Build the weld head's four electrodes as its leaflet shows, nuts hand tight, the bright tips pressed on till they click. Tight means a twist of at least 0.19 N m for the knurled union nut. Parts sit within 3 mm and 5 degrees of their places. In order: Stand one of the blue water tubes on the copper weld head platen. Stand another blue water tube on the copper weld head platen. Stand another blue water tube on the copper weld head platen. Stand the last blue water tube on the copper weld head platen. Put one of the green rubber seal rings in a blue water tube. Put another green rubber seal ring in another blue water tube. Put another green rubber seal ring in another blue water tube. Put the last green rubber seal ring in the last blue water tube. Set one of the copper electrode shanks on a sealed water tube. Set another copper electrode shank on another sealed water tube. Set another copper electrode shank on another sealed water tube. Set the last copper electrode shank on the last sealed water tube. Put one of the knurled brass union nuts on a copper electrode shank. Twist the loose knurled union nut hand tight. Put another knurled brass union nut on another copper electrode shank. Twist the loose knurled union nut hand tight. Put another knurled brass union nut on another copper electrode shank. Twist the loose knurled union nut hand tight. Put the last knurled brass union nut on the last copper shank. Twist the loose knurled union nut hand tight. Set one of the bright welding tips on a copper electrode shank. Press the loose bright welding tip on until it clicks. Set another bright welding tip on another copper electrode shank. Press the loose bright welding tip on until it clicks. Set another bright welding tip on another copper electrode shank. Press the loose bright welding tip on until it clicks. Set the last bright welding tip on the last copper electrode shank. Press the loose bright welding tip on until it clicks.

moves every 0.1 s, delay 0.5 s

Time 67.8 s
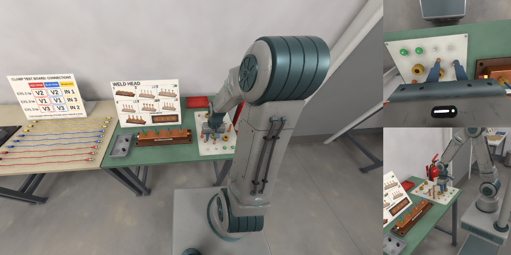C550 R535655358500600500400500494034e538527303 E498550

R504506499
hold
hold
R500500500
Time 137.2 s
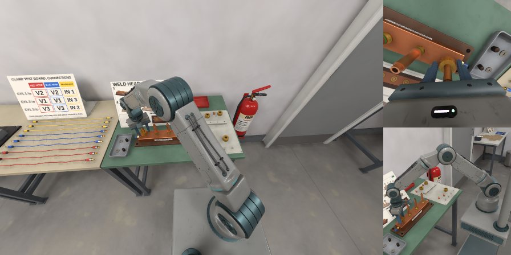C550 R432656373500600501421501438046e491555323 E498550

R500500500500444500500
R500500500500444500500
R500500500500443500500
R500500500500443500500
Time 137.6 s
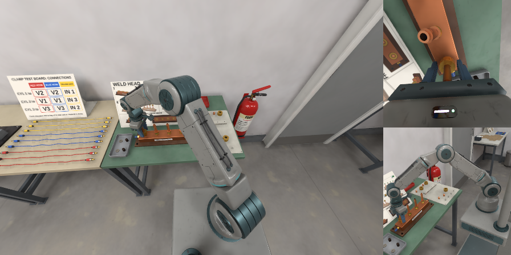C550 R432656373500600501493501400046e496556328 E498550

R500500500500444500500
R500500500500444500500
R500500500500443500500
R500499500500443500500
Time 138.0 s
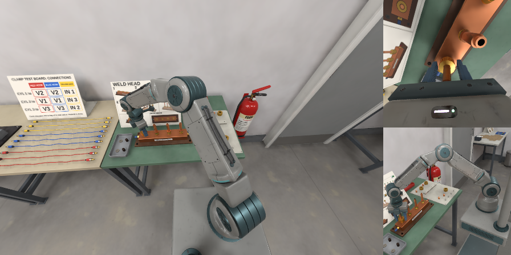C550 R432656373500600501569500428046e500559333 E498550

R500500500500448500500
R500500500500467500500
hold
R500500500500498500500
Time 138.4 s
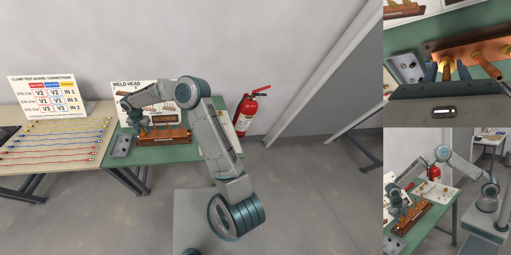C550 R432656373500600501600500503046e505562339 E498550

hold
hold
R500499500500524500460
R500500500500547500460e494493492
